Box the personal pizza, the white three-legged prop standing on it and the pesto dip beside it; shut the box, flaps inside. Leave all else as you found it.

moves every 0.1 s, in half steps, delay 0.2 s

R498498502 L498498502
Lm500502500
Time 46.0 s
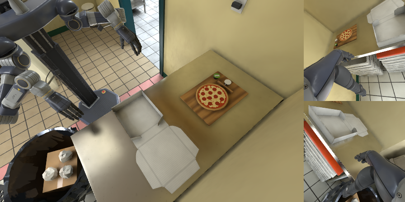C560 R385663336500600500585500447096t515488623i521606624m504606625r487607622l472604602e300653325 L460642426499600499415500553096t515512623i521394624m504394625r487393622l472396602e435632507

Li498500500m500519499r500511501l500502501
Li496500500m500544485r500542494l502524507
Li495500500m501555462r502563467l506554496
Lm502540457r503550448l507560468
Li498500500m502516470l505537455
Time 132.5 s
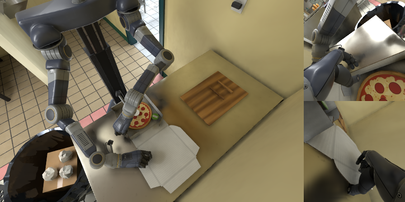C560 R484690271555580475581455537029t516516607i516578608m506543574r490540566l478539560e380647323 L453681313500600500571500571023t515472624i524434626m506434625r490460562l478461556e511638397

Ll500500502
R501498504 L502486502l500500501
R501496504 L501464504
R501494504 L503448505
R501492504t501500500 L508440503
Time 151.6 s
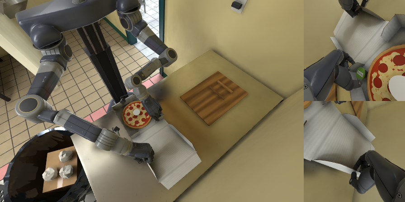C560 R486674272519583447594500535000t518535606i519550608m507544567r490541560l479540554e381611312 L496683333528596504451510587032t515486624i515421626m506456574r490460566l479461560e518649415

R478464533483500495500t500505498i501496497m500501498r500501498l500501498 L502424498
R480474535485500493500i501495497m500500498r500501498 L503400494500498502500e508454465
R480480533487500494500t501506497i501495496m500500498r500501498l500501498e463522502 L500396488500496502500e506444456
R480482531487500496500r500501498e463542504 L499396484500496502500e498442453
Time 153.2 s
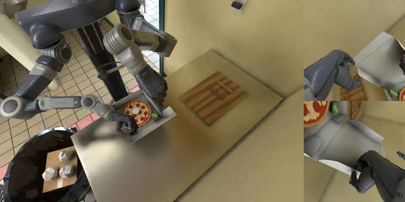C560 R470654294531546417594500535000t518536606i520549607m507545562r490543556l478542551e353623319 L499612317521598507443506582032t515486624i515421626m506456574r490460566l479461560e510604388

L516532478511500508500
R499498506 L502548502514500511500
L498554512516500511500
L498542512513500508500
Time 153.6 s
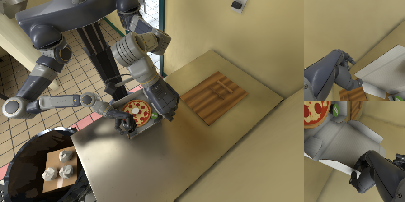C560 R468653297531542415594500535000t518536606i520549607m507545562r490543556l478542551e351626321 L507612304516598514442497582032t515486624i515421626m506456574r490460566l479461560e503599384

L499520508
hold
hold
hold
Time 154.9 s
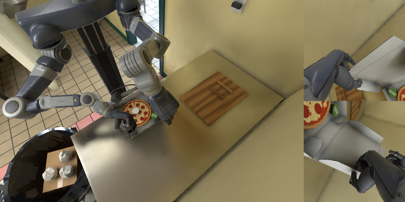C560 R468653297531542415594500535000t518536606i520549607m507545562r490543556l478542551e351626321 L506621305510597523443486581032t515486624i515421626m506456574r490460566l479461560e502602383

R483488529t499497500i499503501 Lt500496500i500506500
R467480547t500496501i499504500 Lt500497500i500506500
R454472553502504500500t500493500i499512500m500499503r500499502l500499501 L499498506t500497500i500506499
R453472535514510500500t499488500i498517499m500500504r500497503l500500503 Lt500497500i500506499
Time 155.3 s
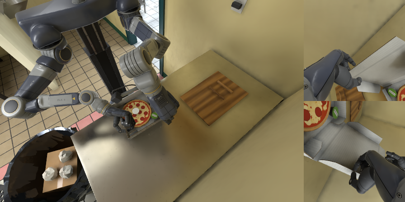C560 R467652299531542415594500535000t518534607i520550608m507545562r490543556l478542551e349626322 L507621305510597523443486581025t515481624i515426626m506456574r490460566l479461560e502602383

R458478509524518500500t498485503i498522499m500500506r500498506l501498505 Lt500497500i500505500
R463480494528522501500t499490502i498516500m500500506r500499504l501499503 Lt500496500
R463482490528522501500t499495499m500500505r500500503l501498503e482456501 Lt500496500i500504500
R462482487528520501500m500499505r500500502l501499503 Lt499496500i500506500
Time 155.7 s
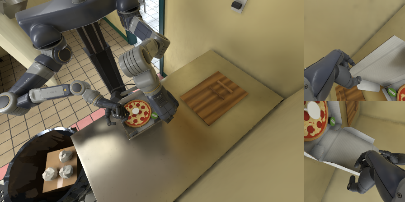C560 R456647307525550417596497528021t517521608i517569608m507545567r490540560l478541554e343622324 L506620306510597523443486581017t515477624i515433625m506456574r490460566l479461560e502602383

R462480487528522501500t500500498r500500502 Lt499496500
R462480487529522499500r500500502l500500502 Lt500496500i501506500
R462482487529522499500r500500502 Lt500496500i501506500
R462482485528522501500r500500502l500500501 Lt500496500i500506500
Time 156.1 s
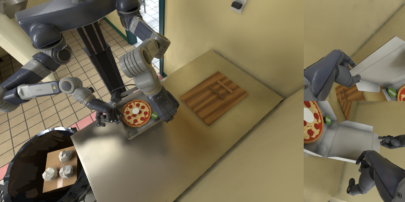C560 R447644304512568428599493510029t516516607i516577608m507544573r490540563l479539558e338613326 L506621305510597523443486581010t515472624i515438626m506456574r490460566l479461560e502602383

R462482485526520501500 Lt500496500i500507499
R462484485526520501500e483474513 Lt500496500i501507499e498500500
R462484487528522501500e486476512 Lt500496500
R460482485528522501500e490482510 Lt500496500
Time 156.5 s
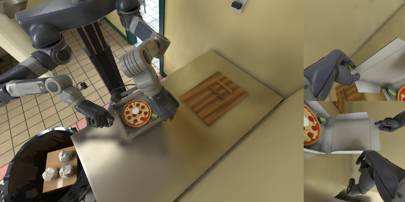C560 R438640301502582443599493492029t516517607i516577608m507544574r490540566l479539559e333607329 L506621305510597523443486581002t515467624i516445626m506456574r490460566l479461560e502602383

R460482485528520501500e490484510 Lt500496500i500501500
R460484485529520499500
R464484486526520501500 Lt501491497i502511496m500500499r500500499l500500499
R479490494516512501500 Lt502482493i504522490m500500497r500500497l500500497
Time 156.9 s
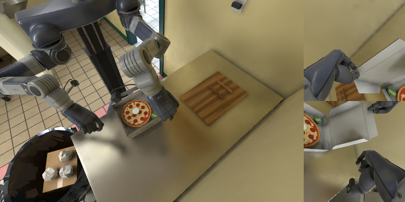C560 R430638298494592460597496477029t516517607i516577608m507544574r490540566l479539559e330603332 L506621306510597523443486581000t515463624i517448626m506456574r490460566l479461560e502602383

R494496501 Lt503474488i506528485l501500497
Lm500500497r500500497
Lt503474488i505527486m500500497r500500497l501499498
L501498504498502500500m500500497l501499498
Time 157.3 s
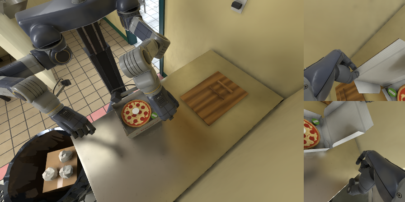C560 R423636296491597476594500466029t516517607i516577608m507544574r490540566l479539559e329602333 L506621305510597523443486581000t515461624i517451625m506456572r490460563l479461557e502602383

L499498508487506492500m500500497r500500497l500500498e526516515
R501498504 L496498511474510483500m500500497l500500498e546534526
Re503502496 L495498515471508481500m500500497r500499497l500500498e544540528
L495500515471504483500e534534524
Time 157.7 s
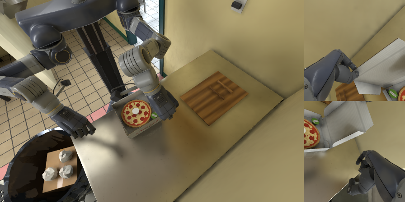C560 R423636295491597476594500466029t516517607i516577608m507544574r490540566l479539559e329602333 L506621306513597519444491582000t515461624i517451625m506456568r490460560l479460555e505604385

L496502513471500483500m500500497r500499498l500499498
L494502513471500483500
L494504511471500481500
L496504511469500480500m500499499r499499499l500499499
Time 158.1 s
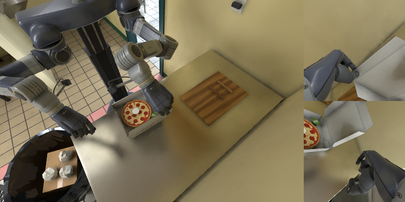C560 R424636296491597476594500466029t516517607i516577608m507544574r490540566l479539559e329602333 L506620307526597499448515584000t515461624i517451625m506456565r490459558l479460553e514612391

L496504511469502482500
L496506511471502483500
L496506511471500481500r500498499
L494506511469500480500
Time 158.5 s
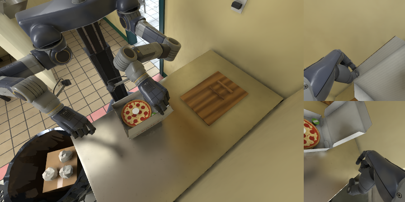C560 R423636296491597476594500466029t516517607i516577608m507544574r490540566l479539559e329602333 L505621308540588474452544576000t515461624i517451625m506455563r490458556l478458551e518619396

L496508511469500480500e512524522
L496508510471500481500
L496508510471500483500
L496510510469502482500
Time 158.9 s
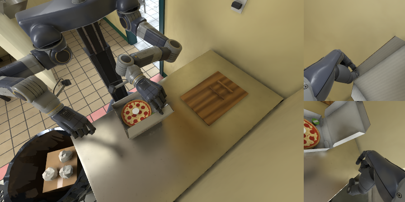C560 R424636296491597476594500466029t516517607i516577608m507544574r490540566l479539559e329602333 L504622309552573456461567563000t515461624i517451625m506455562r490457555l478458551e521626401

L496510510469500480500
L496510510469500480500e502518514
L497510508469500480500
L499512508469500480500
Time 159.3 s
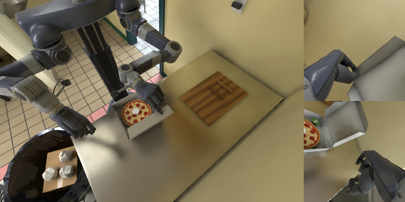C560 R423636296491597476594500466029t516517607i516577608m507544574r490540566l479539559e329602333 L504623310560556443470582548000t515461624i517451625m506455562r490457555l478458551e522632405

L499512506469500480500
L499512506469500480500
L499512506469500480500
L501512504469500480500e489508492
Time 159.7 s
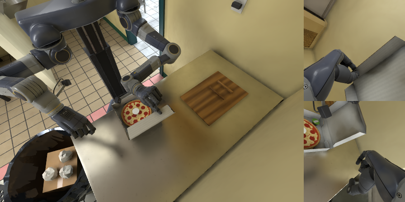C560 R423636296491597476594500466029t516517607i516577608m507544574r490540566l479539559e329602333 L503626311568528432484596524000t515462624i517451625m506455562r490457555l478458551e521636407

L499512504469500480500e486508487
L499512504472502483500t504473487i505526486e484508485
L500506502484502489500e490506490
L502500502
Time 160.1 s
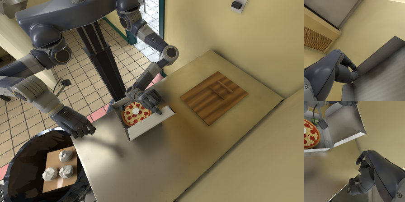C560 R424636296491597476594500466029t516517607i516577608m507544574r490540566l479539559e329602333 L503627311570505429497600504000t515462624i517451625m506455562r490457555l478458551e518639406

L501498504
hold
hold
Rt501498504i500503505m499500505r500500501
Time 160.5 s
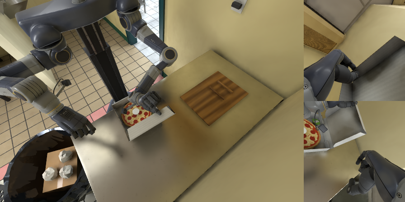C560 R424636296491597476594500466029t516517607i516577608m507544574r490540566l479539559e329602333 L503629311569493428504600494000t515461624i517451625m506455562r490457555l478458551e517640405

Rt503491512i500512514m499503521r499499514l501499504 L502498502498500500500
Rt499482516i502522516m498523542r498511539l501501526
Rt496477512i504522509m498554544r495545553l497524546
Rt498481504i505513502m499552527r498560539l491558538
Rm500536508r500548514l491559516
